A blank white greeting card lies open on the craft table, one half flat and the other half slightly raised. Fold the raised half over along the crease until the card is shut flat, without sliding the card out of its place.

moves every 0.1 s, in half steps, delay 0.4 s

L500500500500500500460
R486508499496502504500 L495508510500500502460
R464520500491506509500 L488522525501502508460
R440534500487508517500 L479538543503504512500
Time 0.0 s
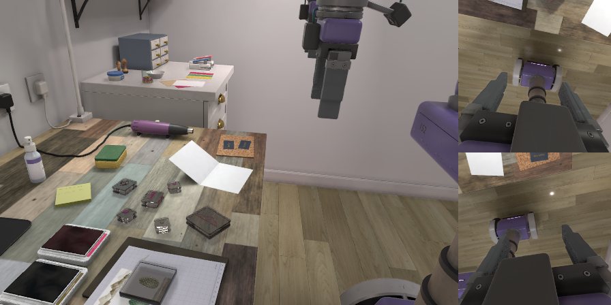C526 R558534476500600500513500599094e624441463 L540540374500600500513500599094e592442336

R424544499480512523500 L472548556505506516460
R414550496478514525500 L468554562505506518460
R412550496478514527500 L470554562505506518472
R412550496478512527500 L470554562505506518500
R412548498478512527500 L470556562505506518500
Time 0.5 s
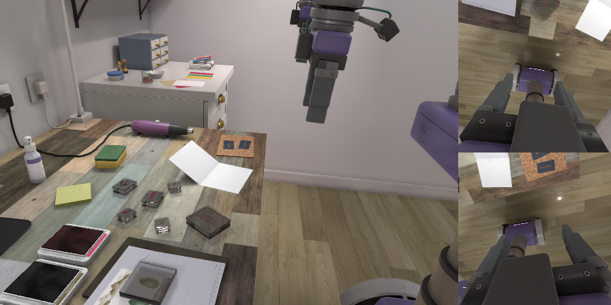C526 R547540475489599490519512598094e618446467 L536547382492600502516499599060e588445342

R412550498478514527500 L470556562505506518500
R412550498478514527500 L470556560505506520500
R414550496478514527500 L470556560507504520500
R416550497478514527500 L472558558507504518500
R416552497478514527500 L470560556505506518500
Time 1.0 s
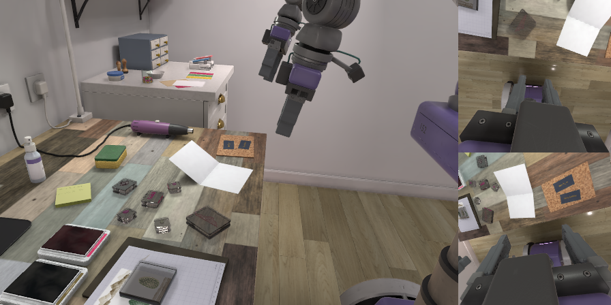C526 R523554474464590474525536590094e606460476 L528562399476597507522499598032e581452359

R416554497478514529500 L470562554505506518500
R418554497478514529500 L470562554505506520500
R422554495478514527500 L473564550505506520500
R424556493478514527500 L473566548505506520500
R426560491478514527500 L473568542505504518500
